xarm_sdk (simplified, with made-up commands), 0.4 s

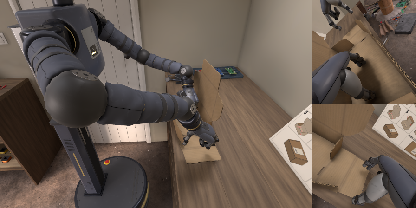R 530 -261 938, -17 15 -97, 98 9 -16, 83, tips 15 -3 125, 24 96 126, 6 95 125, -10 40 66, -21 39 60. L 530 16 877, 1 -1 -100, -7 100 -1, 77, tips 15 0 125, 24 -91 125, 6 -93 125, -10 -40 65, -21 -39 58. Base. Camera 398 -736 1439, -3 83 -55, 100 0 -5
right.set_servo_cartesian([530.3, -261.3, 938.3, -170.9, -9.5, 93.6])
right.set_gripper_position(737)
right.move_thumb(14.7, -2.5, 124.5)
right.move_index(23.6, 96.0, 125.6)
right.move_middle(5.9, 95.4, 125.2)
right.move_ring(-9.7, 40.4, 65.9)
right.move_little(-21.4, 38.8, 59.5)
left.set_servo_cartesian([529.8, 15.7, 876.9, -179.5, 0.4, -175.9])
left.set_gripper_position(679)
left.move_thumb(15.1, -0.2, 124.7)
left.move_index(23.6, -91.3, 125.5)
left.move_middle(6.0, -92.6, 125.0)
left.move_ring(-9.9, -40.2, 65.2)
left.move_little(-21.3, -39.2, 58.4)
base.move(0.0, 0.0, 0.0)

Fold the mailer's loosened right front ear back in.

right.set_servo_cartesian([587.8, -250.0, 895.8, -177.2, -0.2, 95.8])
right.set_gripper_position(742)
right.move_thumb(14.9, -3.4, 123.8)
right.move_index(23.6, 96.1, 125.6)
right.move_middle(5.9, 95.5, 125.2)
right.move_ring(-9.7, 40.5, 65.5)
right.move_little(-21.0, 39.0, 59.2)
left.set_servo_cartesian([528.9, 16.5, 870.5, -179.1, 0.1, -176.0])
left.set_gripper_position(509)
left.move_thumb(15.2, -6.4, 124.8)
left.move_index(23.6, -89.0, 125.6)
left.move_middle(6.0, -90.5, 125.2)
left.move_ring(-9.9, -40.2, 60.9)
left.move_little(-20.3, -40.3, 55.1)
